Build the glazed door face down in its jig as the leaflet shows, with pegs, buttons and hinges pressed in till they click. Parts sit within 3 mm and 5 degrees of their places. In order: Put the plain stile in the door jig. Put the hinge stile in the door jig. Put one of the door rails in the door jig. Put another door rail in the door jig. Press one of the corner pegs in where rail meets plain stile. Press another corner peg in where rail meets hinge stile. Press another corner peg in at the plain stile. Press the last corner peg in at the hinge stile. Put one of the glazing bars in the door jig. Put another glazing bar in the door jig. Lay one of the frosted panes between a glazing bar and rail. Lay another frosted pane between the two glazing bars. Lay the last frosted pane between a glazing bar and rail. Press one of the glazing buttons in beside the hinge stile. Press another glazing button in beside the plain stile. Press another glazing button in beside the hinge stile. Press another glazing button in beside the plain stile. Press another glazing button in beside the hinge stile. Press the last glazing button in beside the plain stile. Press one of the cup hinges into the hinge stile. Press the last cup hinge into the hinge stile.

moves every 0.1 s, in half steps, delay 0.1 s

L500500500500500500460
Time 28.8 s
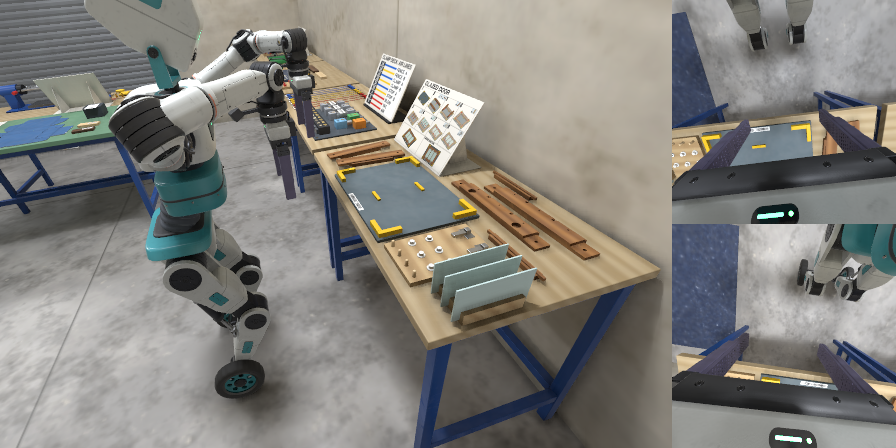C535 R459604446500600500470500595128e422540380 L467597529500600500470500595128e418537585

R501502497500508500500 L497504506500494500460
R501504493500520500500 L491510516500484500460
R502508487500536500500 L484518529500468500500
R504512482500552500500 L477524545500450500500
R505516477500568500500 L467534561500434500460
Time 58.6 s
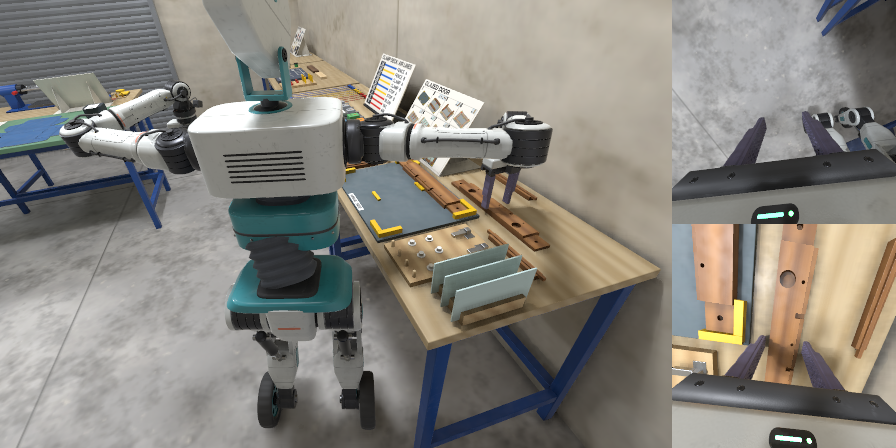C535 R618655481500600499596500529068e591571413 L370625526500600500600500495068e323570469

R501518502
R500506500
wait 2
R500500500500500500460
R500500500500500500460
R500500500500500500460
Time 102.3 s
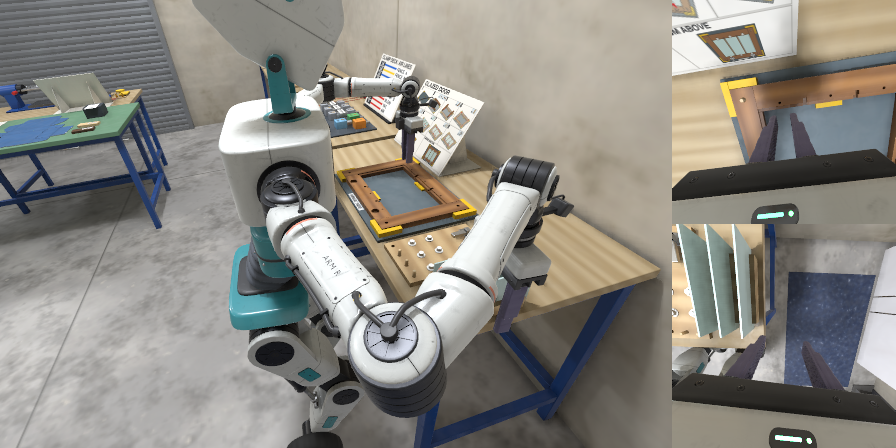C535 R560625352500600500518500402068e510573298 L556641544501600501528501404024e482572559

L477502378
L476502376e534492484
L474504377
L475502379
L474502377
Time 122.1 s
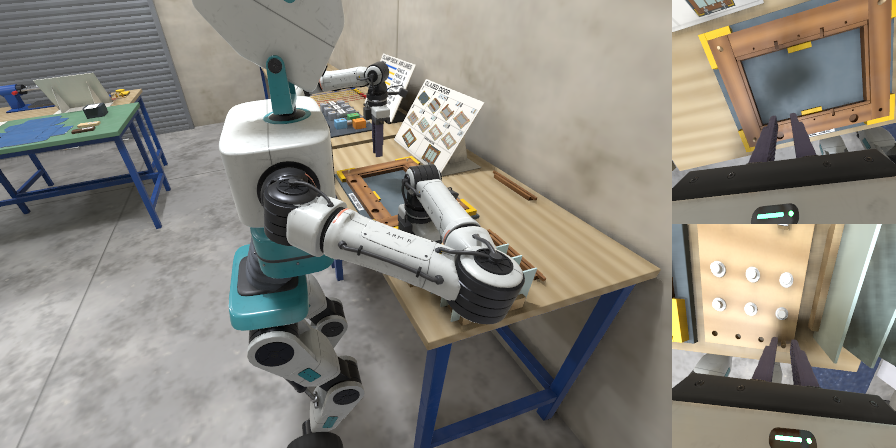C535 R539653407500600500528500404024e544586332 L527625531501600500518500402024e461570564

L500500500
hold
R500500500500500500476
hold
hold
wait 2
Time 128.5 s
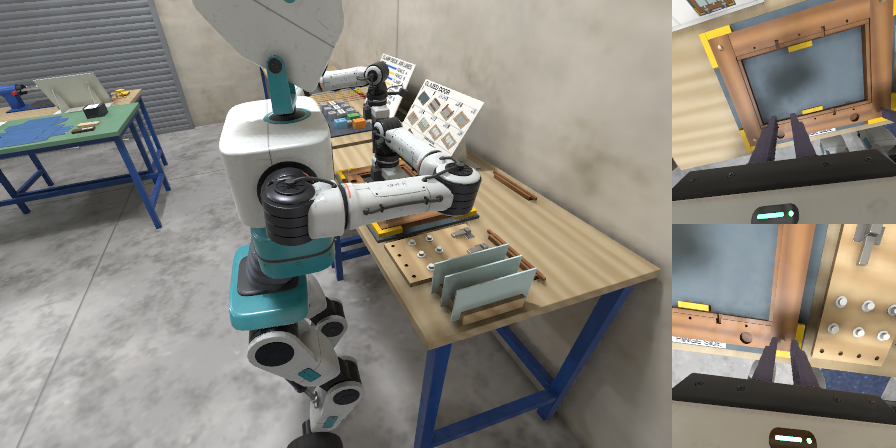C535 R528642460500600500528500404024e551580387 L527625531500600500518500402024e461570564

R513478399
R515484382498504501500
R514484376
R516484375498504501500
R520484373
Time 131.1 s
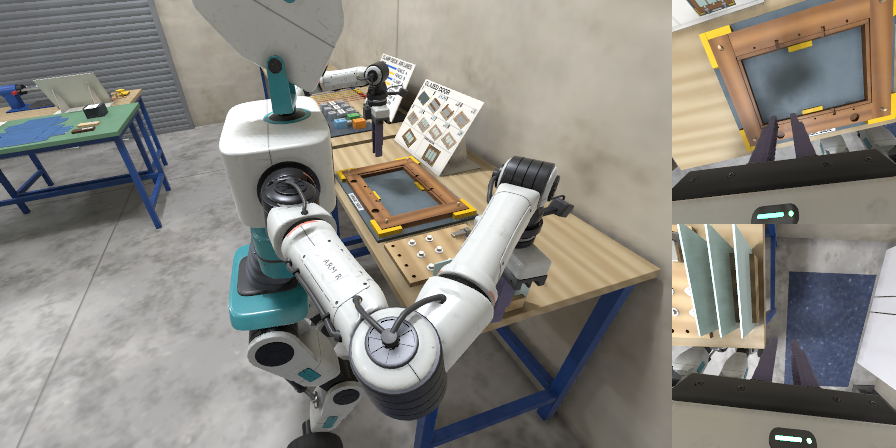C535 R560625352500600500518500402024e510575298 L527625531500600500518500402024e461570564

hold
B500500495
B500500481
L502500499 B500500463
R499500498 B500500450
L501500497 B500500446
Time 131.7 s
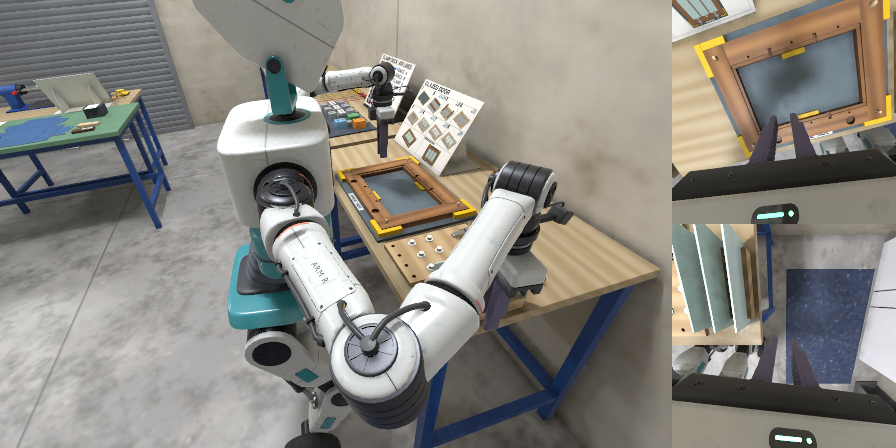C535 R554625344500600500510500401024e497575293 L535625525500600500510500401024e475570562

R499500498 B500500452
R500500500 L500500500 B500500466
B501500484
L499500503 B508500487
R501500502 B520500474
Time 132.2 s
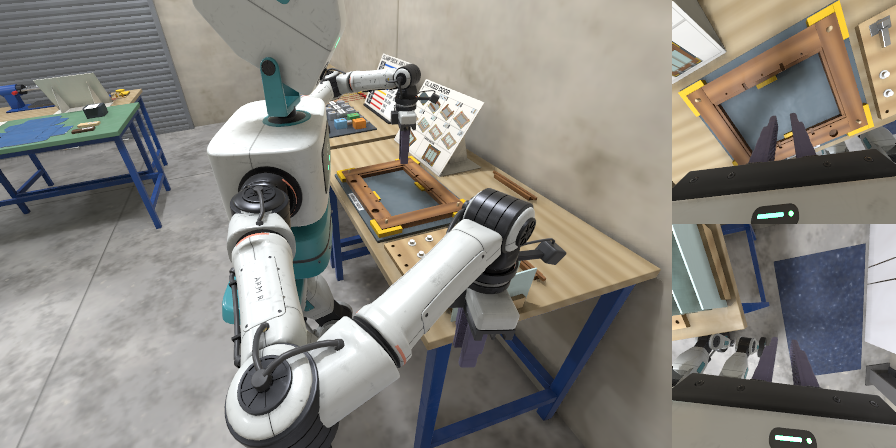C535 R543625331500600501497501400024e483575289 L548625513500600500497500400024e490570559

B531499459
B534498455
B528499462
B515500479
hold
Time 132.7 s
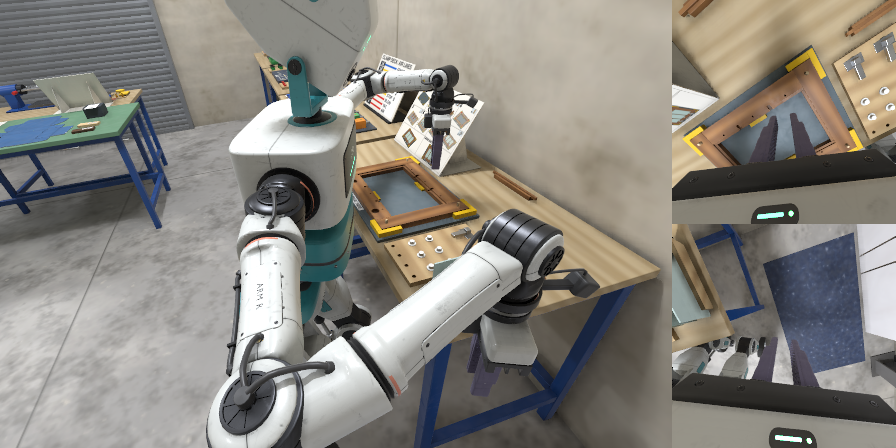C535 R544625318500600501483501401024e479575285 L575625498500600500483500401024e524570551

hold
hold
hold
hold
R501500502
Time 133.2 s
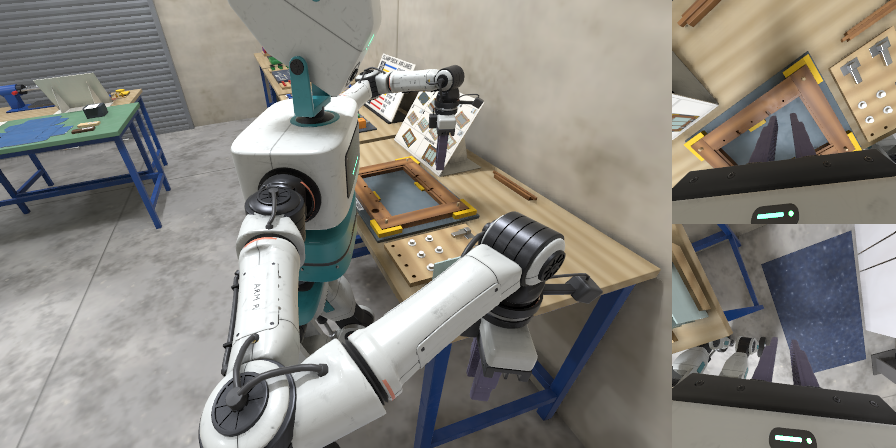C535 R544625318500600500483500401024e479575285 L574625498500600500483500401024e523570551

hold
hold
hold
L516504505502508499508
L535508510504516500500
L561516517506528499500
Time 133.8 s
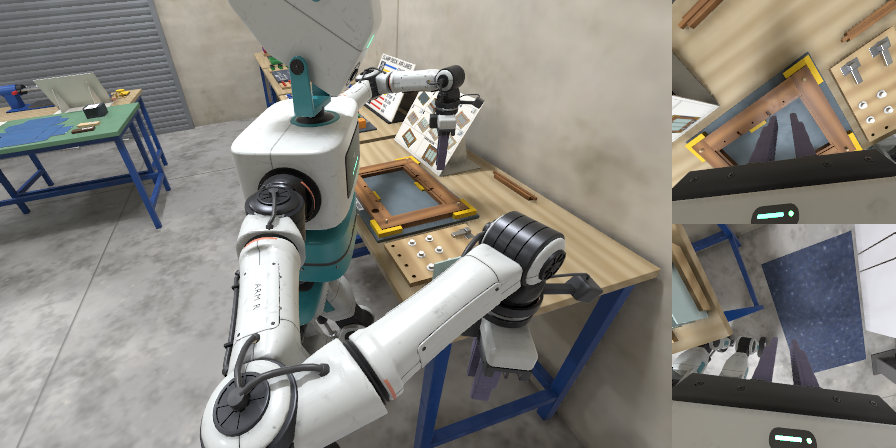C535 R544625318500600500483500401024e479575285 L576625498501600500481501402024e523570551

L587522521508538498500
L603526526511546494500
L614530529511550492500
L619530531511552492500
L621528530509554491500e550496459
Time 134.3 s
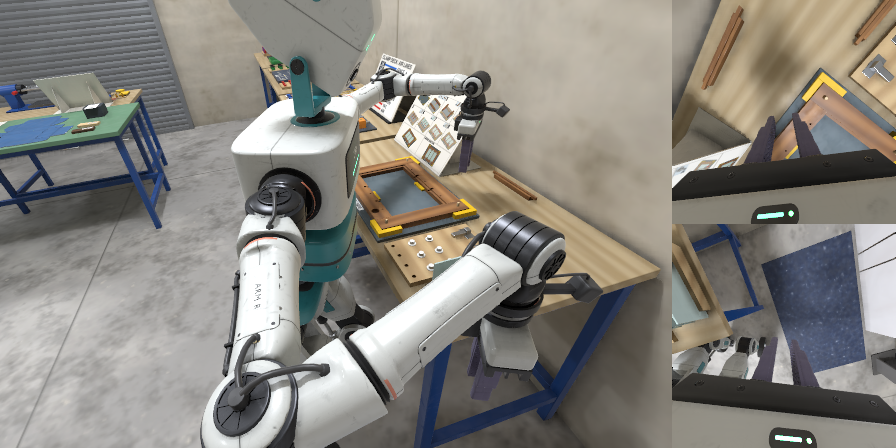C535 R544625318500600500483500401024e479575285 L603632505505600508443510418032e539571541

L620528528508554489500e548498458
L620526528508552486500
L620528528508552486500
L615528526507550487500
L595534519505542488500
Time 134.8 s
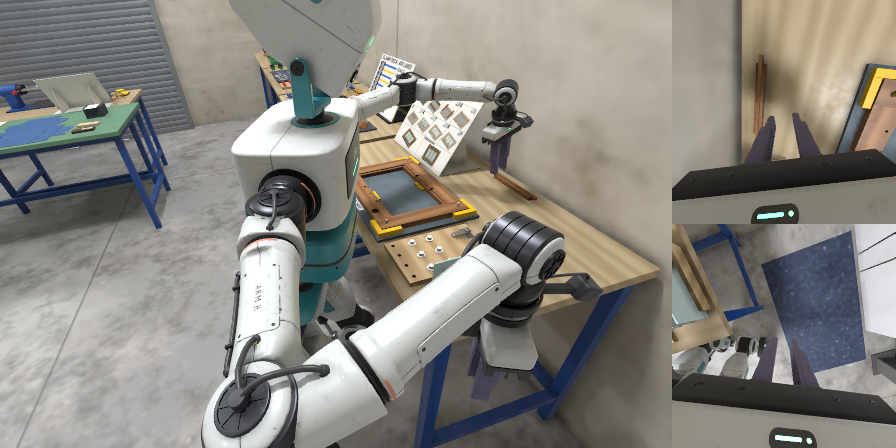C535 R544625318500600500483500401024e479575285 L635640513518598509413520456032e552573527

L569540515503530489500
L539540508502516492500
L516534505
L505520502501502497500
hold
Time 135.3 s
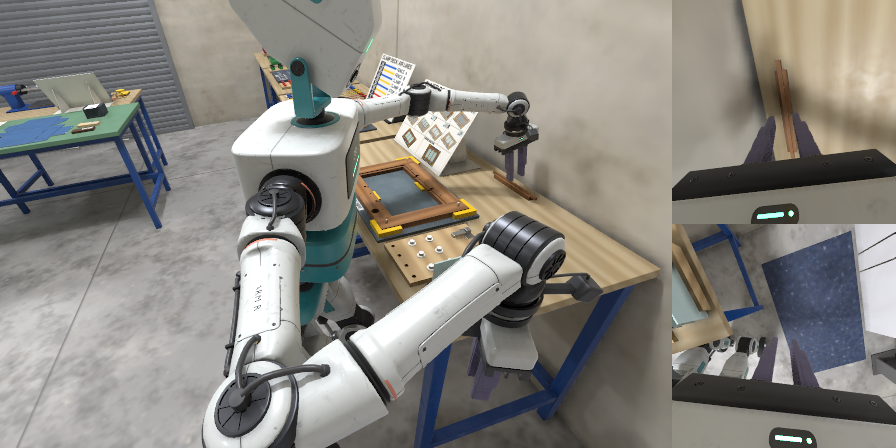C535 R544625318500600500483500401024e479575285 L647649515524597507407525473032e557578521

hold
hold
hold
L501514502
L500528504500498500500
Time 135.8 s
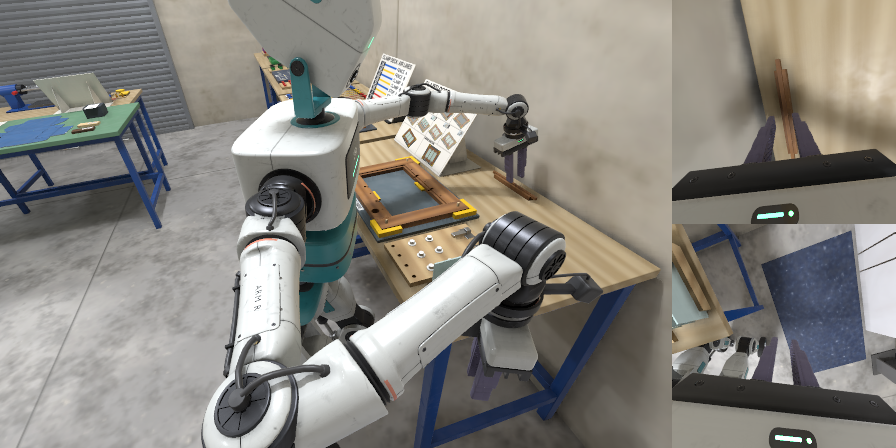C535 R544625318500600500483500401024e479575285 L647650515525597507407526474032e556578521

L499536503
L501534502
L500520500
hold
L500500500
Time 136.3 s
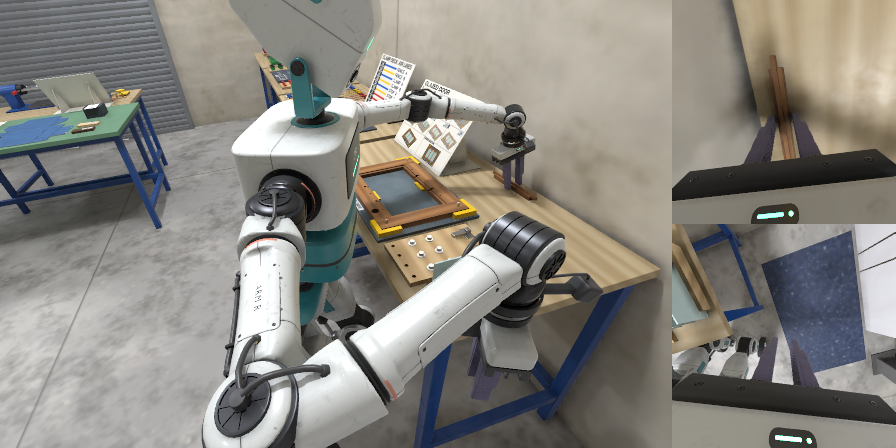C535 R544625318500600500483500401024e479575285 L647657516525597507407526473032e557581520

hold
L500500500500500500468
hold
hold
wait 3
L500498500
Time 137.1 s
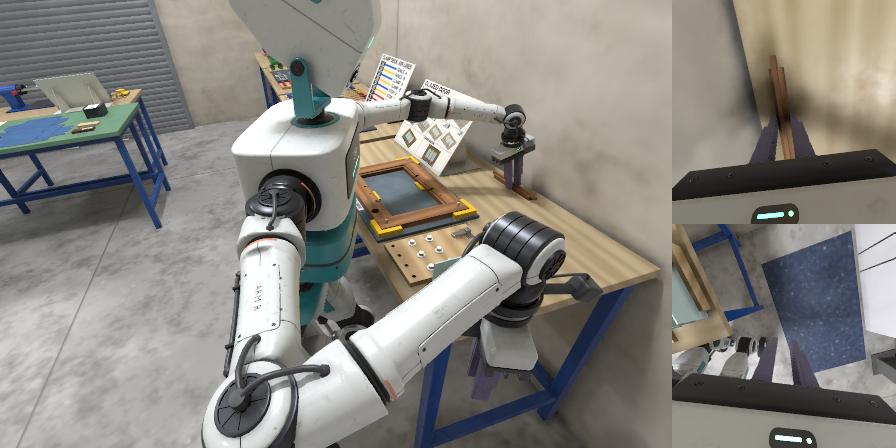C535 R544625318500600500483500401024e479575285 L647657516525597507407526473023e557581520

L500482500
L497462499
L487446500498494501500
L469442506498486505500
L437458509496474509500
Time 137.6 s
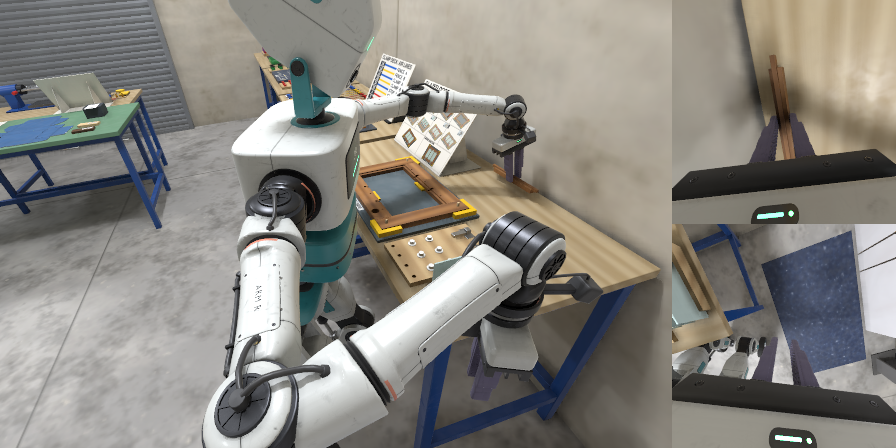C535 R544625318500600500483500401024e479575285 L644647516523597508408525468023e555577524

L404480516495462512500
L381492519493452515500
L368494517489446517500
L365494516486444517500
L365494516485444515500e414494560
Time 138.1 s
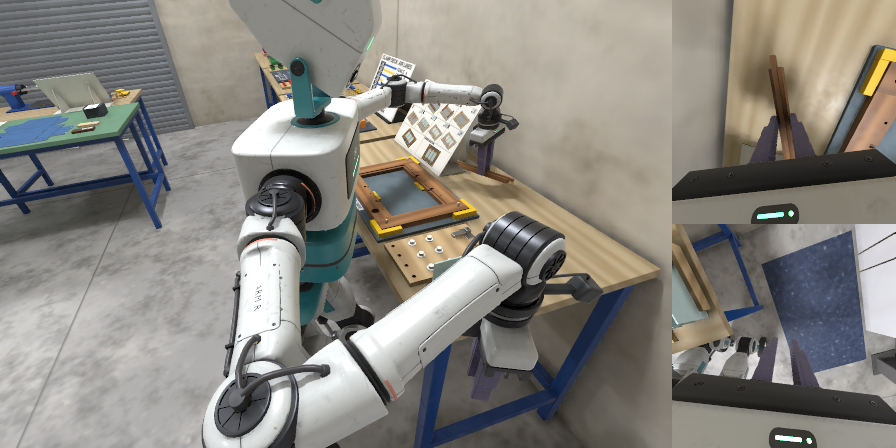C535 R544625318500600501483500401024e479576285 L613643521508599507430511430023e537574543

L364494515483444514500e408494557
L366492514483444514500
L366492514482444512500
L368494513481444508500
L371494514481444506500
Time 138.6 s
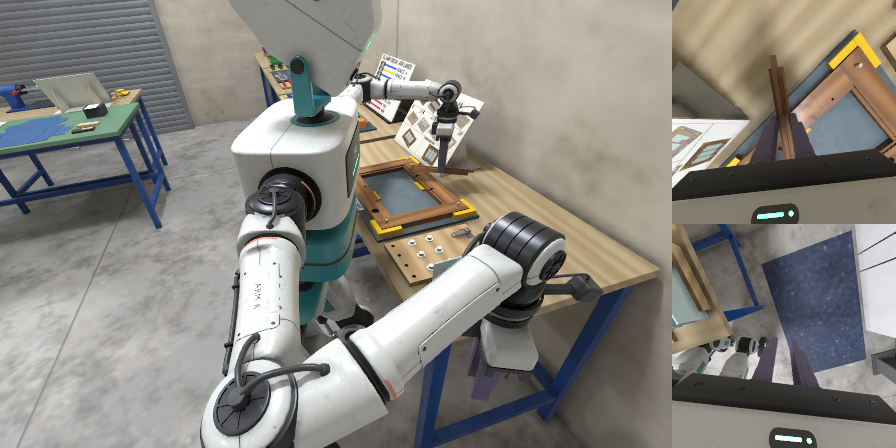C535 R544625318500600500483500401024e479575285 L577641525499600493474493404022e507574557

L372492513481444506500e355510511
L377490512480446504500e347512499
L383494511480450502500e346518481
L407508510485460501500
L438524507490470499500
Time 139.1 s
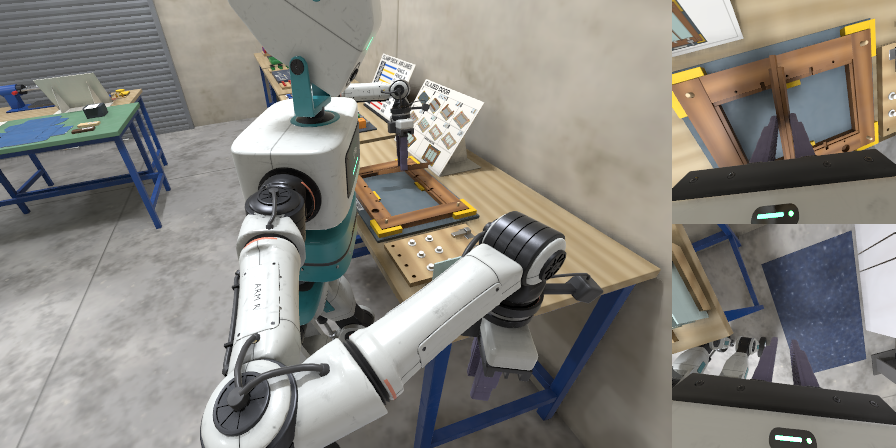C535 R544625318500600500483500401024e479575285 L545640528506597477521476405022e468578555

L466536505496484500500
L488536502498494501500
L496522502
L500508500
hold
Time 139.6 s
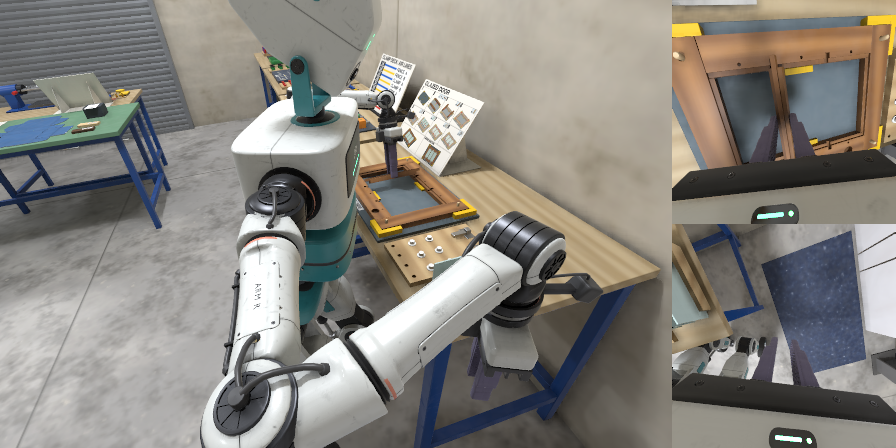C535 R544625318500600500483500401024e479575285 L541647529507597475528474407023e461578553

hold
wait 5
L497514499528500510500e532492512
L497524499552500515500
L501520497540500510500
L502512499
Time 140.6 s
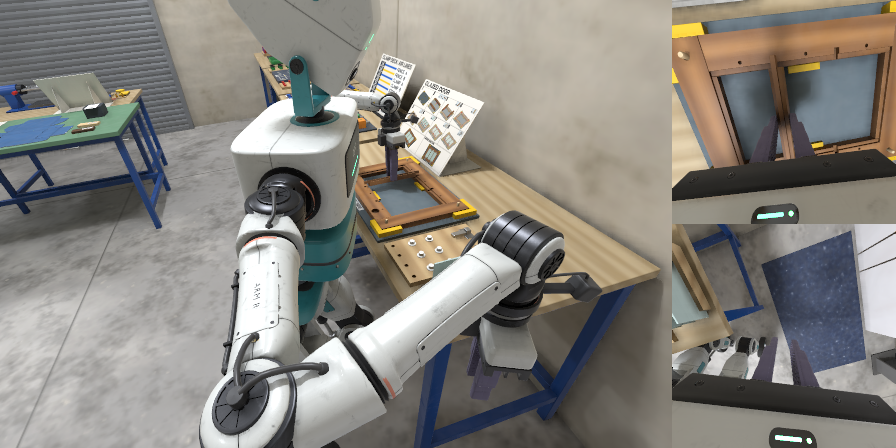C535 R544625318500600500483500401024e479575285 L541650529501600498528498404022e471575556

L498506505
L498502505
L499500503
L499500503503500501500
L501504502516500505500
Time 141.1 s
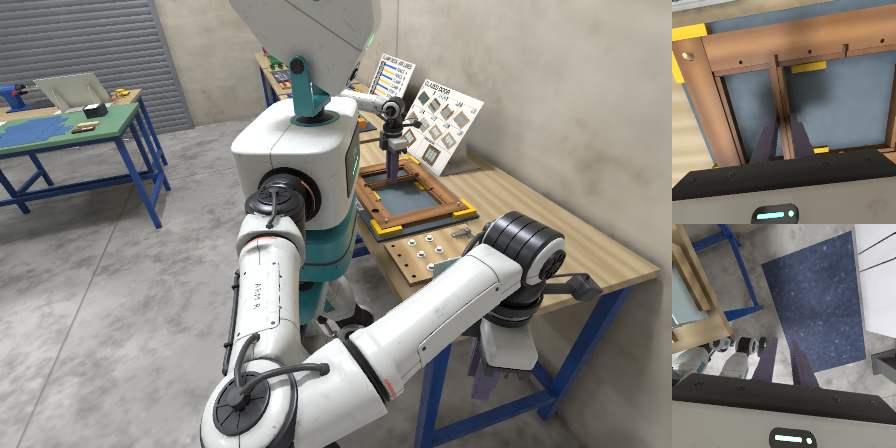C535 R544625318500600500483500401024e479575285 L540651530500600501529501404022e471574556

L502506499530500509500
L503510496533502510500
L500512496527502508500
L500514496514500504500
L500516496501500502500
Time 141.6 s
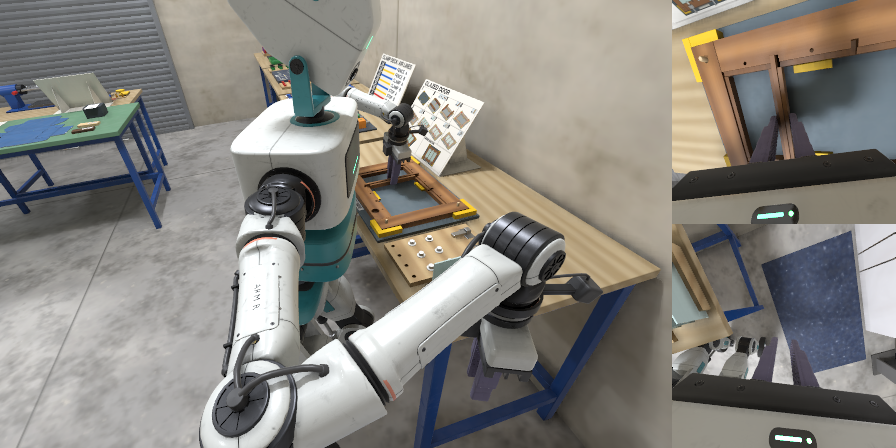C535 R544625318500600500483500401024e479575285 L541652530493596526528527408022e488573559

hold
L500516496
hold
hold
L499498498500500500515
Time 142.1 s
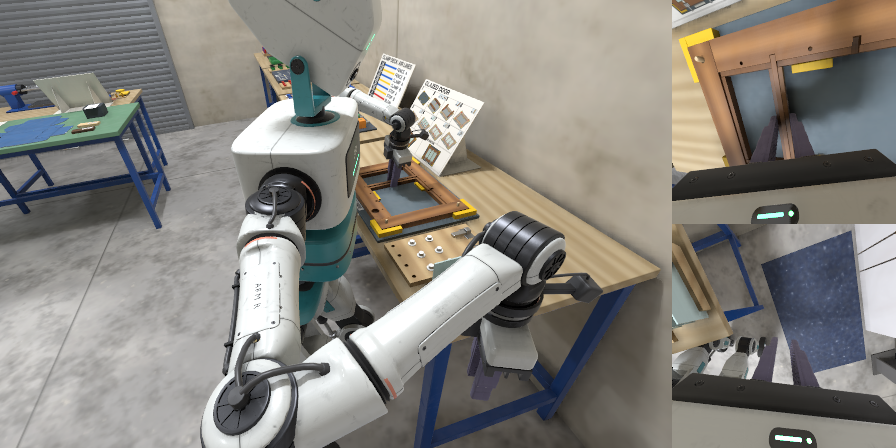C535 R544625318500600500483500401024e479575285 L541654529493597525528526408022e488573558

L501500497500500500510
hold
hold
L500496500
L498480501
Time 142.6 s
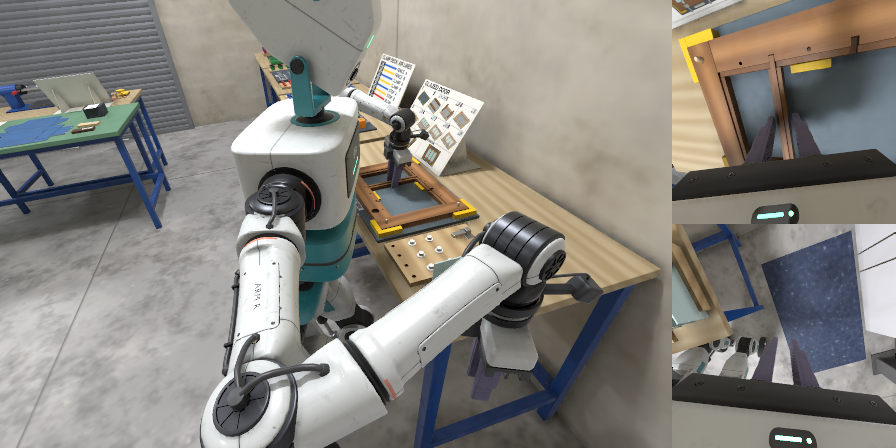C535 R544625318500600500483500401024e479575285 L541654529493597525528526408032e488573558

L500462500
L508450489500504500500
L519448476498512501500
L538466449496524500500
L554488423496534500500
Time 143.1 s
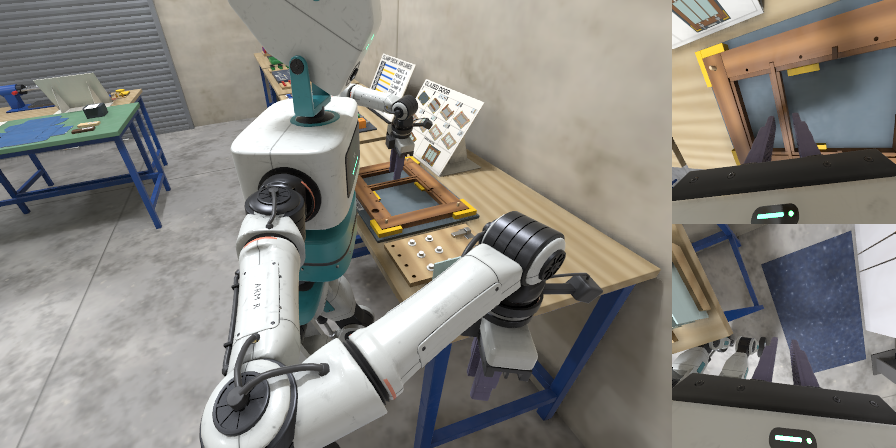C535 R544625318500600500483500401024e479575285 L545642523496597524519524405032e493574558

L566500405494542501500
L574502394491546500500
L576502388491546500500
L574502389491548500500e618500449
L574502389491548500500e606496444
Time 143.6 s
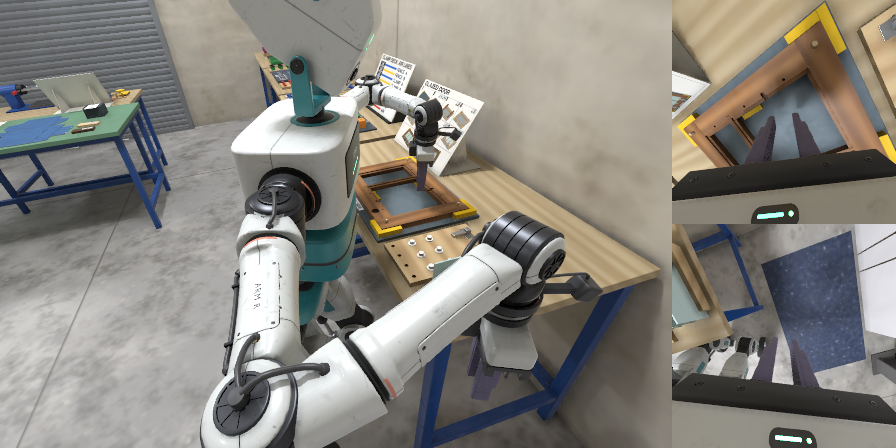C535 R544625318500600500483500401024e479575285 L562643497503598519481519404032e521575552

L574502389489548501500e597496436
L574502389490548503500
L575500391492548502500
L574502389492548502500
L574502389491548505500
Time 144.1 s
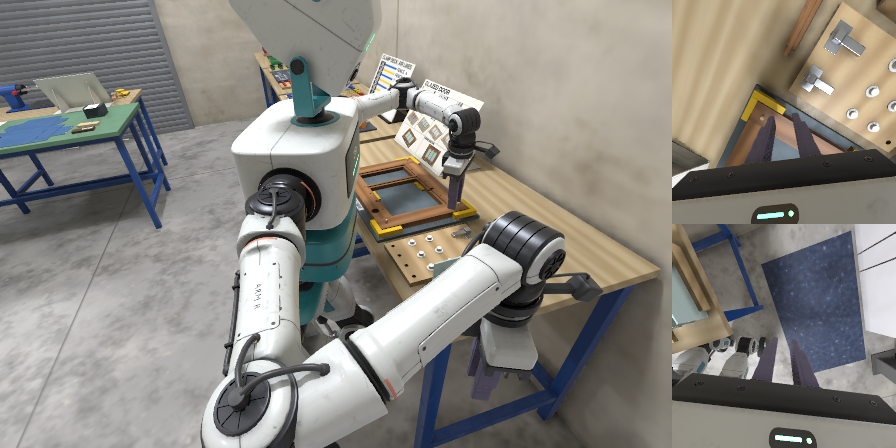C535 R544625318500600500483500401024e479575285 L584643464506599508436510424032e552575528

L573502392493548504500
L573502392493548504500
L571502393493548504500
L570502398496546505500
L557512417497538504500
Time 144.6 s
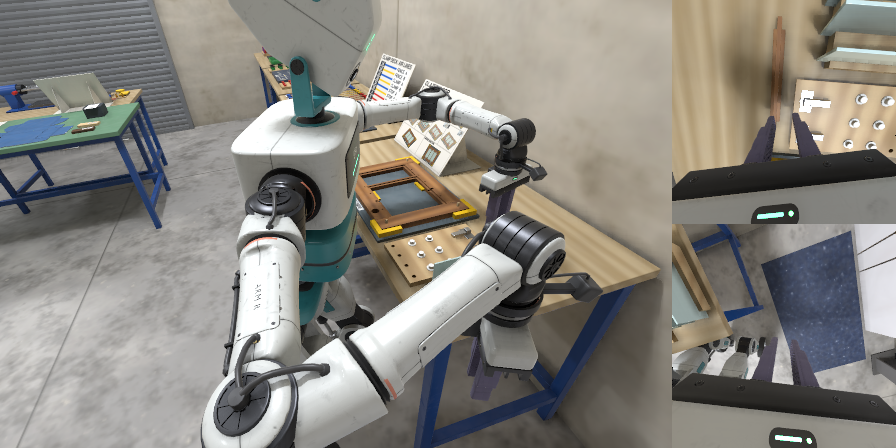C535 R544625318500600500483500401024e479575285 L603644434501600502409501459032e566577498

L543524440496528502500
L527534470497516499500
L515534490
L507524501
hold
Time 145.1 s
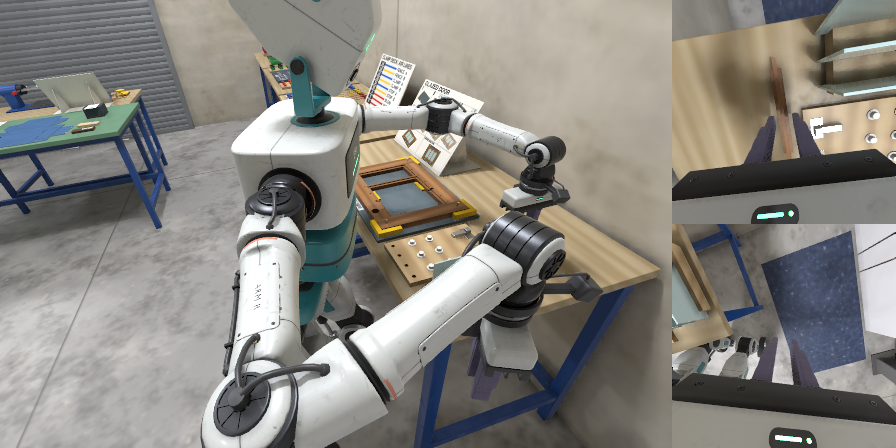C535 R544625318500600500483500401024e479575285 L609651425500600500404500472032e567580487

hold
hold
hold
L500514500
L500528500
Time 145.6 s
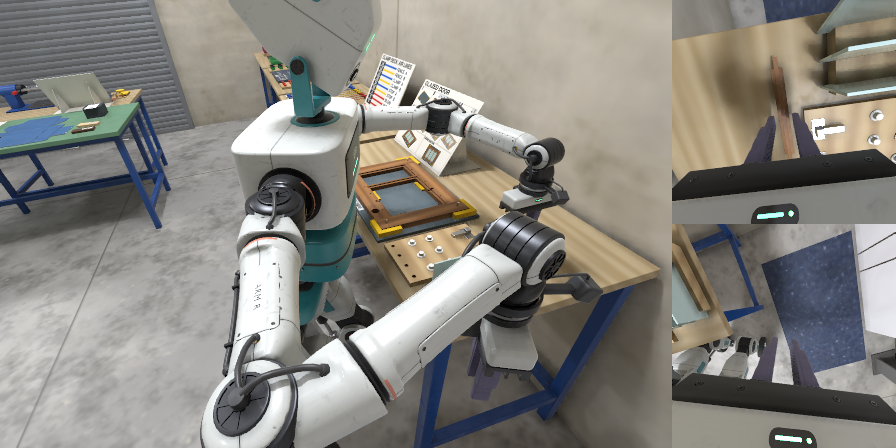C535 R544625318500600500483500401024e479575285 L609652425500600500404500472032e567581487

L500536500
L502534499
L500520500
hold
L500500500
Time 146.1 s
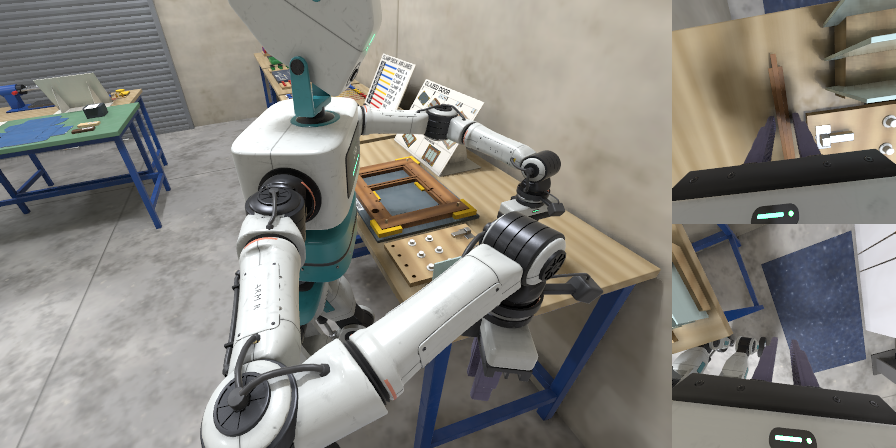C535 R544625318500600500483500401024e479575285 L609658425500600500404500472032e567584487

hold
L500500500500500500468
hold
hold
hold
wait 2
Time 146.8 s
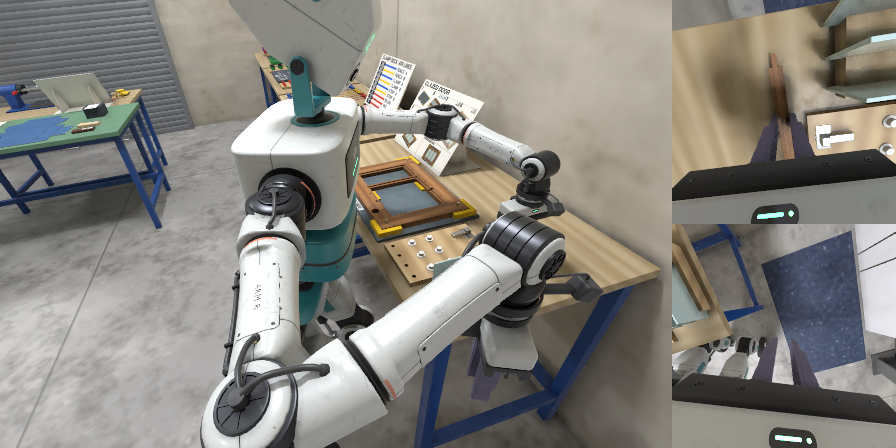C535 R544625318500600500483500401024e479575285 L609658425500600500404500472021e567584487

L500496500
L500480500
L500462500498498501500
L495448512498492501500
L489442529499484503500
L478458555498466505500
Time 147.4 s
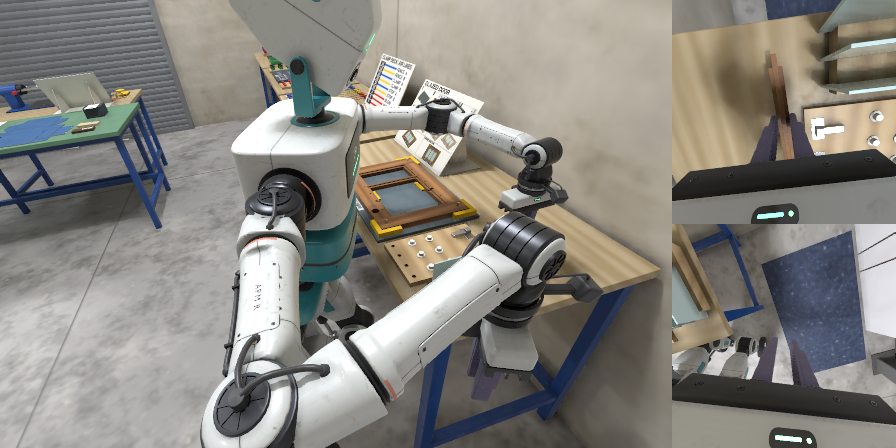C535 R544625318500600500483500401024e479575285 L608648428500600499406499466021e567579491

L468478579496450509500
L462490594494442510500e471496602
L460492597494438510500e462494605
L460494597494436510500
L460494597491438509500
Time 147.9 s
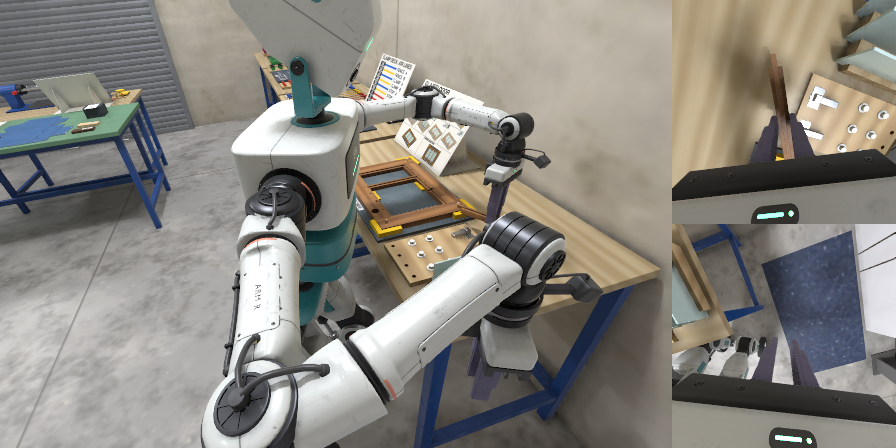C535 R544625318500600501483500401024e479576285 L598644453495600492438490422021e558578519

L462492598490438508500
L462494598490438508500
L464494597491438505500
L464492597490438503500
L465492594489440501500
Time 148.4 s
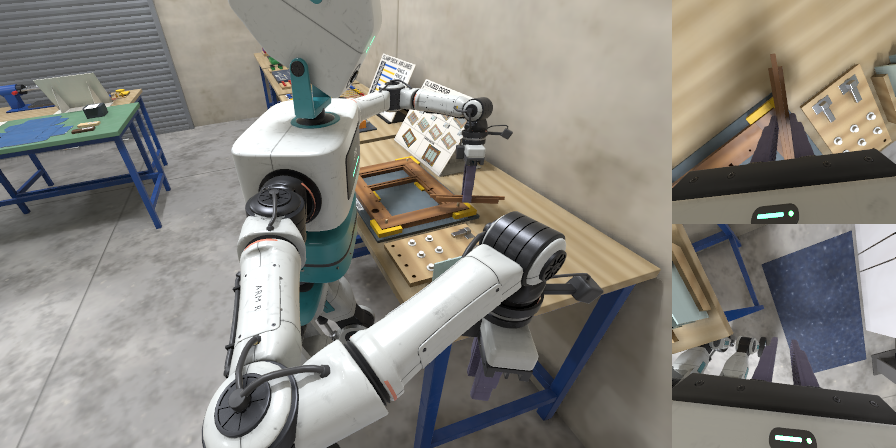C535 R544625318500600501483501401024e479576285 L588642479499598480493480402021e534578545

L468492588491444500500
L476494568494456501500
L484498545496472500500
L495500523498486501500
hold
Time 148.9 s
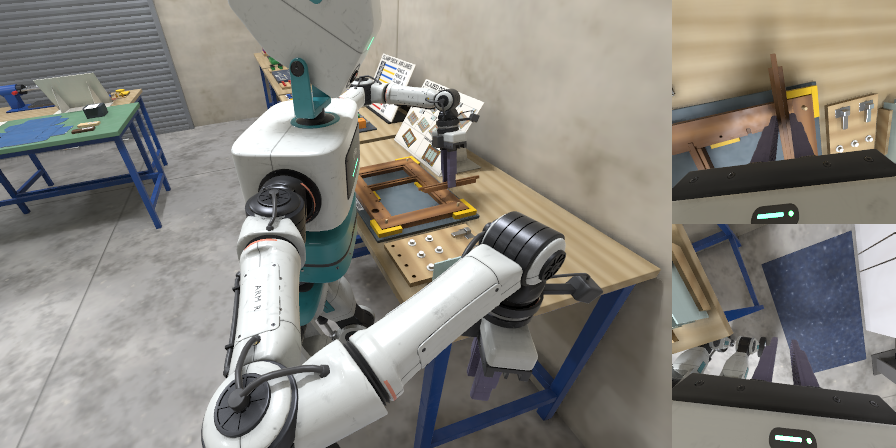C535 R544625318500600500483500401024e479576285 L583641495507596475527474407021e515576554

hold
hold
B499500500
B491500500
B476500500
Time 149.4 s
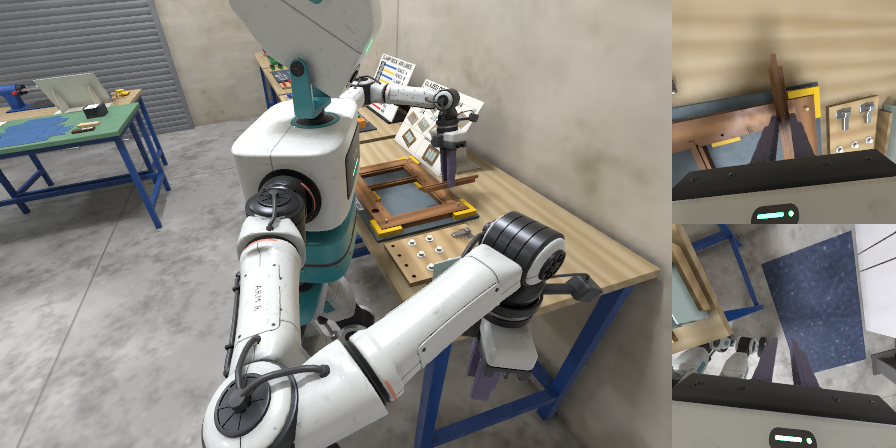C535 R544625318500600500483500401024e479576285 L583641496507597475527474407021e516576554

B461500500
B451500500
B447500500
B449500500
B458500500
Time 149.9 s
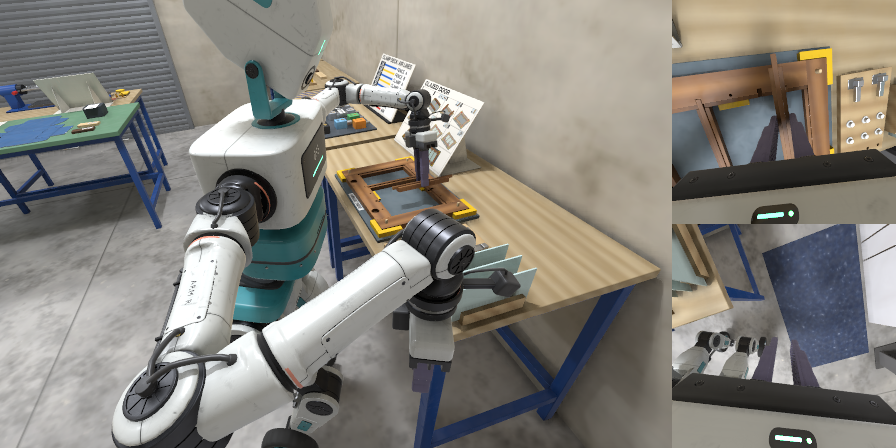C535 R518625323500600500483500401024e453576289 L556641500507597475527474407021e490576559

L500500500 B471500500
B488500500
hold
hold
hold
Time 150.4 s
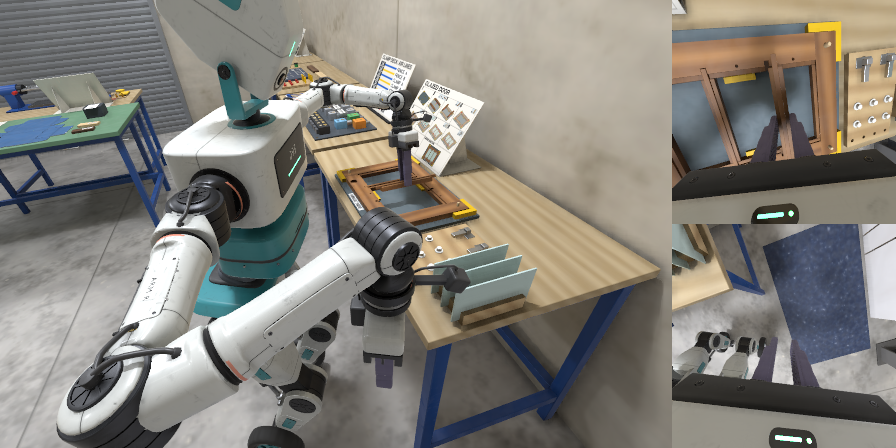C535 R511625324500600500483500401024e445576291 L549641501507597475527474407021e482576560

hold
hold
hold
L497514504
L494528506500498500500
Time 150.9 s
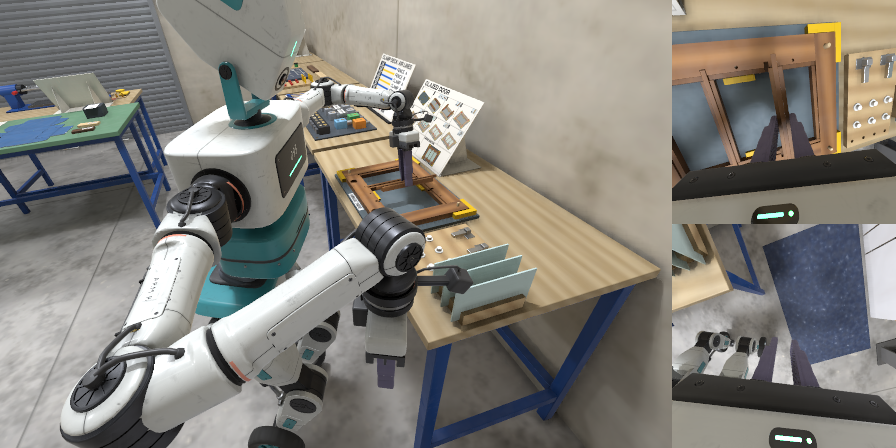C535 R510625324500600500483500401024e446576290 L549642501507597475527474407021e482576560

L494534506
L496532502
L500520500
hold
hold
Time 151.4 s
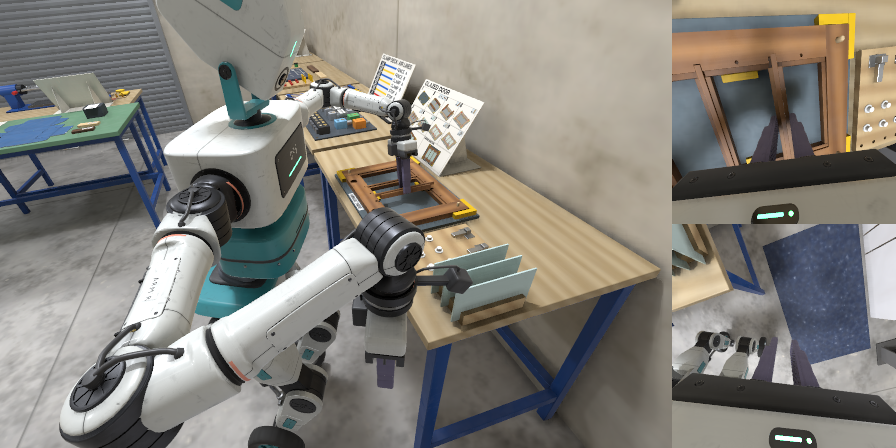C535 R510625324500600500483500401024e445576291 L548648502507597475528474407021e481577560

hold
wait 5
L500514500
L500526500
L500522500
L500514500
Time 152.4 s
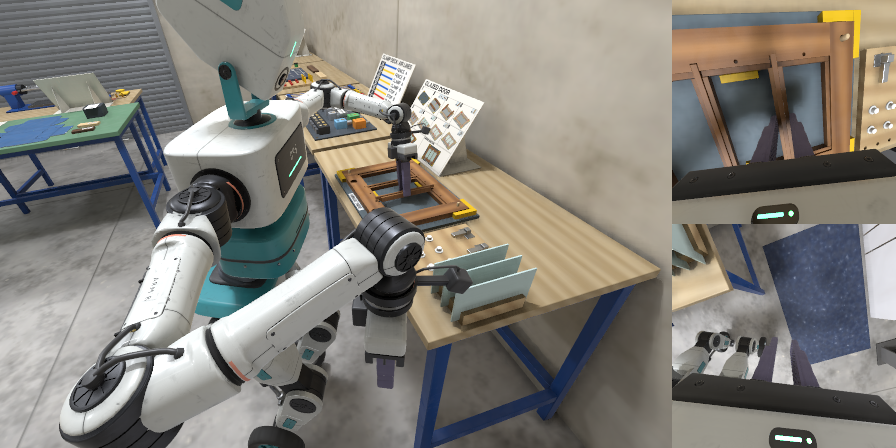C535 R510625324500600500483500401024e445576291 L548652502507597475528474407021e481578560

L499506503
L498502505
L498500505
L499500503503500501500
L499504503516502505500
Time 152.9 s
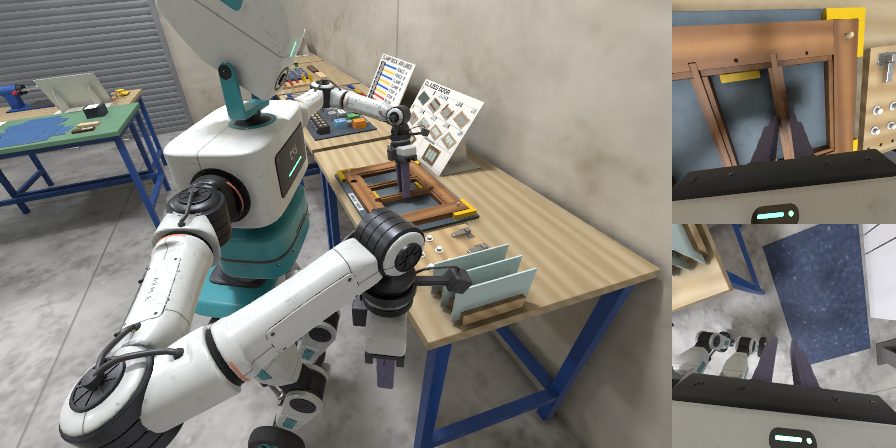C535 R510625324500600500483500401024e445576290 L548653503507597476528475407021e481578560

L499508503533500510500
L501510502535500510500
L500508500527500508500
L500506500515500503500
L502506499
